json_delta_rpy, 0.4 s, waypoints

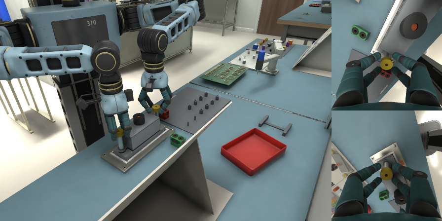R 489 -71 108, 0 0 -100, -97 22 0, 22, tips 19 -19 131, 19 19 131, -19 19 131, -19 -20 131. L 447 89 108, 0 0 -100, -71 -70 0, 22, tips 19 19 131, 19 -19 131, -19 -19 131, -19 19 131. Base. Camera 997 -270 508, -68 50 -53, 60 80 -2

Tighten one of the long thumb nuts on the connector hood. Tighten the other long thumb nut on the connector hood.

{"right": {"position": {"x": 0.5, "y": -0.6, "z": -0.7}, "rotation": {"roll": 0.0, "pitch": -0.2, "yaw": 60.8}, "grip": 0.19, "thumb": {"thumb_x": 0.0, "thumb_y": 0.2, "thumb_z": 0.0}, "index": {"index_x": 0.0, "index_y": -0.3, "index_z": -0.1}, "middle": {"middle_x": 0.0, "middle_y": 0.1, "middle_z": -0.1}, "ring": {"ring_x": 0.0, "ring_y": 0.1, "ring_z": 0.1}}, "left": {"position": {"x": 0.4, "y": -0.5, "z": 0.0}, "rotation": {"roll": 0.4, "pitch": -0.2, "yaw": 60.9}, "thumb": {"thumb_x": 0.0, "thumb_y": -0.1, "thumb_z": 0.0}, "index": {"index_x": 0.0, "index_y": 0.2, "index_z": 0.1}, "middle": {"middle_x": 0.0, "middle_y": -0.7, "middle_z": 0.3}}, "base": {"forward": 0.2, "left": -0.1, "turn_left": 0.0}}
